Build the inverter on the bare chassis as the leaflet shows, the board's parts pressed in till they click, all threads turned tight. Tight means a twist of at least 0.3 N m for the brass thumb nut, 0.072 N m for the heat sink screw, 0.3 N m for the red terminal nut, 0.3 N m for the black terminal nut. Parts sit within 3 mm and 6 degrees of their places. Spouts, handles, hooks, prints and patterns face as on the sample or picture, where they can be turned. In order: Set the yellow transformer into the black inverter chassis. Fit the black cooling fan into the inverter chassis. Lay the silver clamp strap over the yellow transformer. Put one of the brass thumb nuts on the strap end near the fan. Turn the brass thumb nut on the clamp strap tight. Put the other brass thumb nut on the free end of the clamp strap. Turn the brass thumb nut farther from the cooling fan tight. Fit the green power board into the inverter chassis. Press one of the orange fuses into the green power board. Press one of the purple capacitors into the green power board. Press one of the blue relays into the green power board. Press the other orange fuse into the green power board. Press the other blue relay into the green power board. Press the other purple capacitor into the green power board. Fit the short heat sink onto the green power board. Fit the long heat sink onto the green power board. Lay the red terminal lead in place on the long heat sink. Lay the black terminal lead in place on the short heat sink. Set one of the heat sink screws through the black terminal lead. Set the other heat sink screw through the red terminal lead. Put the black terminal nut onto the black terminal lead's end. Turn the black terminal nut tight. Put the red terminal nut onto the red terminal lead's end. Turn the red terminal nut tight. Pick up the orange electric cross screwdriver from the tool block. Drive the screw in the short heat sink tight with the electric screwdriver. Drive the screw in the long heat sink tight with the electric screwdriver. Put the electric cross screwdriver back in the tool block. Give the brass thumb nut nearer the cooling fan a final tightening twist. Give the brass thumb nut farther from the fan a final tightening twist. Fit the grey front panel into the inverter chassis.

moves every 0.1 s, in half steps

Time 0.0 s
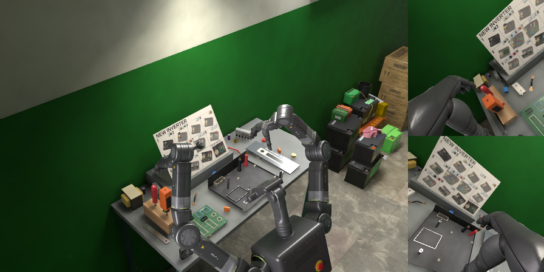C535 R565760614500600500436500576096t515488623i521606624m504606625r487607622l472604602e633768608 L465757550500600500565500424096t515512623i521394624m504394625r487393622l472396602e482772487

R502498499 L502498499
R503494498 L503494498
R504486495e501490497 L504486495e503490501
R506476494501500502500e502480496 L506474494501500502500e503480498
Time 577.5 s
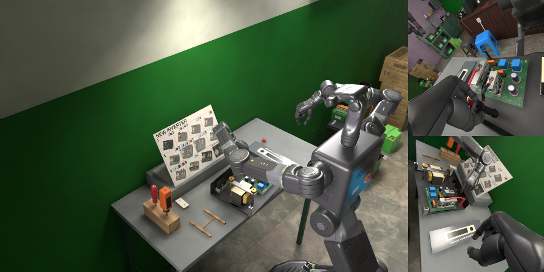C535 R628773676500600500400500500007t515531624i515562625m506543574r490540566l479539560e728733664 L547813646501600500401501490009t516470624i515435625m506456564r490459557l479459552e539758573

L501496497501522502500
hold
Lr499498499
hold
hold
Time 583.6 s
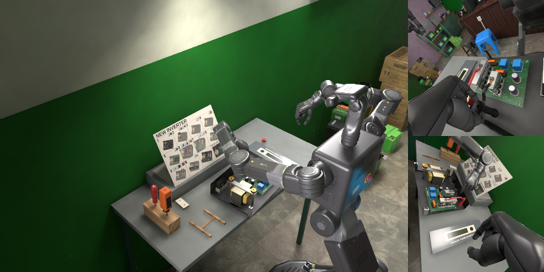C535 R629772676500600500400500500007t515531624i515562625m506543574r490540566l479539560e728733664 L547813646500600499402500483012t516472624i515434626m507456563r489458556l478458551e539759573

L498498497500448500500t500502500i500498500
L498498497500420500500t500502500i500498500
L500498496502406499500t500502500i500498499e449512409
L501498494502404499500
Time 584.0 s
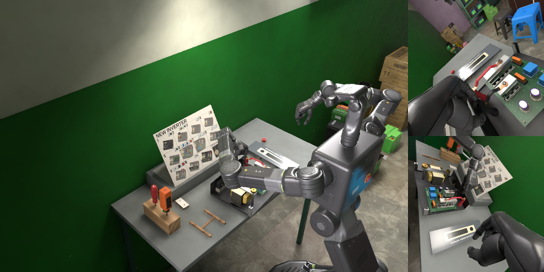C535 R628772676500600500400500500007t515531624i515562625m506543574r490540566l479539560e728733664 L546813646500600499422499438015t516474624i515431625m507456563r489458556l478458551e529761557

L502498496502410499500t500502500i500499500m500501505r500500503l501501504
L503500498502416499500m500501506r500501504l500501503
L504498500500418500500m500500506e493514471
L503498498500418500500m499500506r501503504l501502503e510550482
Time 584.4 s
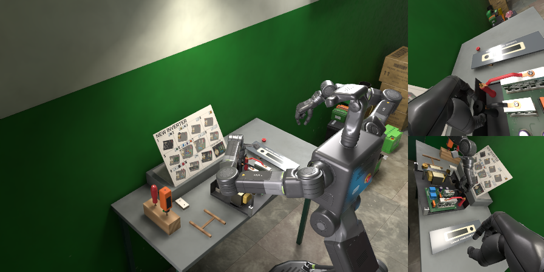C535 R629772676500600500400500500007t515531624i515562625m506543574r490540566l479539560e728733664 L547813646500600499481499402017t515476624i515430625m507456569r490459560l478460554e525761547

L499498498502420499500r501502504l501502503e519560493
L496498498503432501500l501501503
L499496498501452502500m500500502r500500502
L499498498500476500500r500500502l500500502
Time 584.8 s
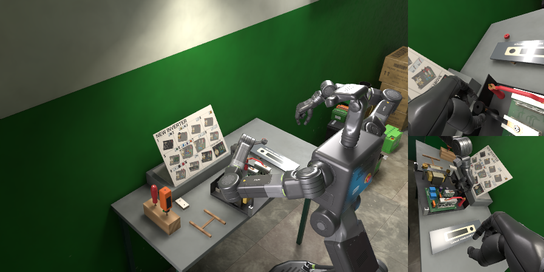C535 R629772675500600500400500500007t515531624i515562625m506543574r490540566l479539560e728733664 L547812646500600501524501403017t515476624i515430625m506457573r491461564l479461557e528770547

hold
Ll500500502
Lr499499501
hold
Lr500499501
L501500497
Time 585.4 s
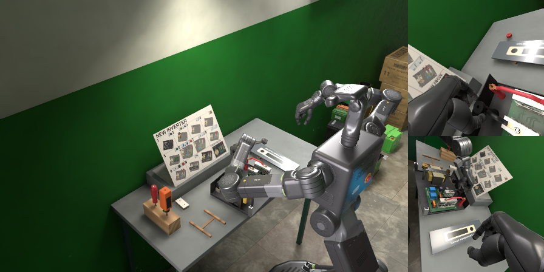C535 R628772675500600500400500500007t515531624i515562625m506543574r490540566l479539560e728733664 L546813646500600500525500403017t515476624i515430625m506457574r490460566l478461560e528770547

hold
hold
hold
Lt500496500i500504500
Lt500495500i500505500
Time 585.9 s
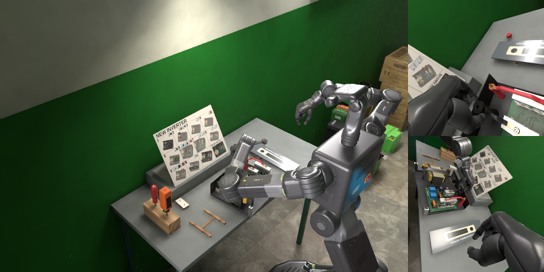C535 R628772676500600500400500500007t515531624i515562625m506543574r490540566l479539560e728733664 L547813646500600500525500403015t516474624i515432625m506457574r490460566l478461560e528770547

Li500505500
L500498496500502500500t500501500i500505500
Lt500499500i500501500
L499498498500506500500t500493498i501507498r500500499l501500499
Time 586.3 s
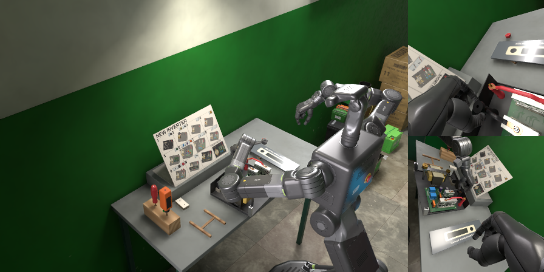C535 R629772676500600500400500500007t515531624i515562625m506543574r490540566l479539560e728733664 L547813646500600500523500403013t515473625i515434626m506457574r490460566l478461560e528770547

L499498498500522500500t501488497i502512496m500500497r500500497l501500497
L501498497500540500500t500491498i501509498
L501498497500562500500t500491498i501508498m500500497r500500497l501500497e488474496
L500498496500576500500m500500497r500500497l501500497
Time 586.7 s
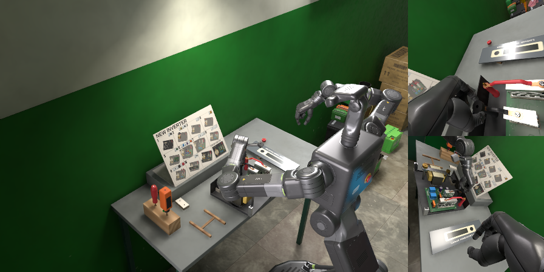C535 R628772675500600500400500500007t515531624i515562625m506543574r490540566l479539560e728733664 L547813646500600499488499401010t516471624i515435625m506457571r490460563l479461556e526767546

L498498497500582500500t499490497i501510497m500500497
L501498497500584500500t499490497i501512496m500500497r500500497l500500498
L501498497502586499500t499488497i502514496m500500497r499500497l500500498
L499498498502592499500t500487496i503515495m500500497l500499498
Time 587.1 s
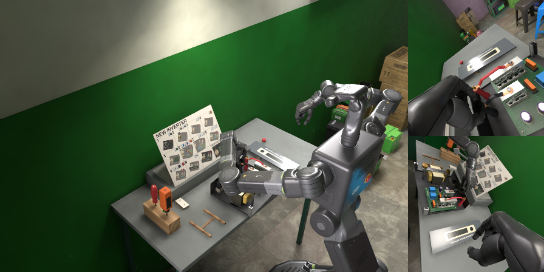C535 R628772676500600500400500500007t515531624i515562625m506543574r490540566l479539560e728733664 L546813646500600500432500426009t516470624i515435625m506457567r490460559l479461553e528766552

L499498498500600500500m500500497r500499498
L501498497500602500500t499486496i502516495r500499498l500499499e550466601
L501498497500594500500i502516495m500499498l500499499
L498496497501578502500
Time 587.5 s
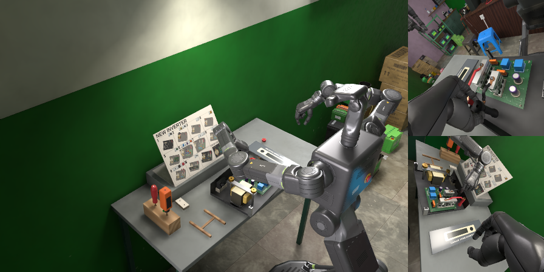C535 R628772676500600500400500500007t515531624i515562625m506543574r490540566l479539560e728733664 L547813646501600500401500488009t516470624i515436625m506456564r490459557l479459552e539760571

L500496496501554502500m500499499r500499499l500499499
L498498497500526500500
L498498497
Lr499499499l500499500
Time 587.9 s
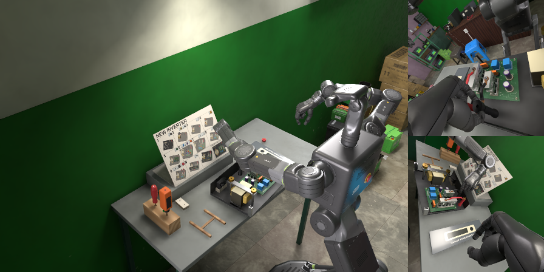C535 R629772676500600500400500500007t515531624i515562625m506543574r490540566l479539560e728733664 L547813646501600500400501506010t516470624i515436625m506455563r490458556l478459551e546757580

hold
Lt500491497i502510497r500499500
Lt500498500i500503500r501500500l500501500
L500496496501496502500t500501500i500499500r501501500
L500496496501488502500t500502500i500499500r500501500
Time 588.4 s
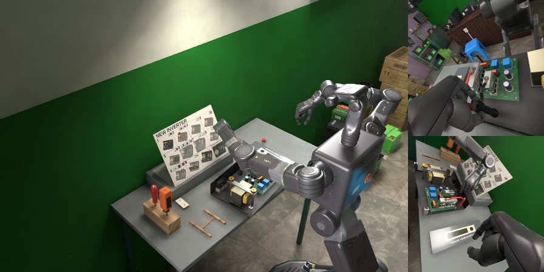C535 R628772676500600500400500500007t515531624i515562625m506543574r490540566l479539560e728733664 L547813646500600500400500505011t516471624i515434626m506455563r490458556l478458551e545757579

L500498496500472500500t500502500i500499500
L501500497500442500500t500503500i500498500e447522436
L498500497500418500500
L500498496502406499500i500498499
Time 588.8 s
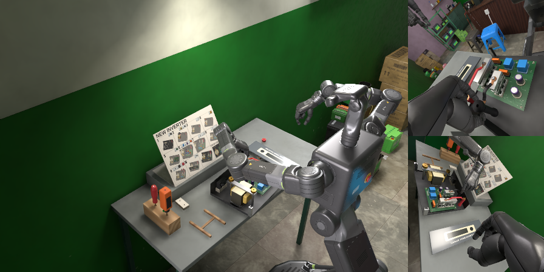C535 R628772676500600500400500500007t515531624i515562625m506543574r490540566l479539560e728733664 L546813646499600499406499467016t516474624i515431626m506455563r490459556l478459551e535761566

L501496497502402499500i500500499
L502496496502404499500t500501500m500500502r500500502l501500501e459502422
L503498498502412499500m500501506r500501504l501502503
L503498498502416499500t500501500m500501507l501501505e485508458
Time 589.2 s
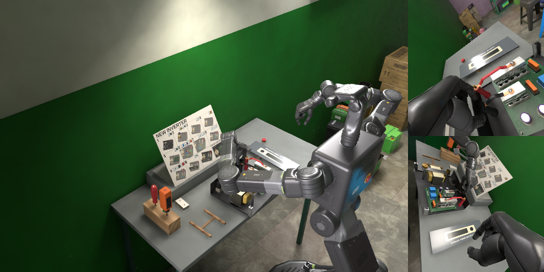C535 R628772675500600500400500500007t515531624i515562625m506543574r490540566l479539560e728733664 L546813646499600499449499414016t516475624i515431625m506456565r490459558l478460552e526763550

L502498499502416499500i500500501e504542469
L501498497502420499500m500500504r500500502l501501503e518560484
L498498497500430500500r500500502l500501503
L496498498500448500500m500500502
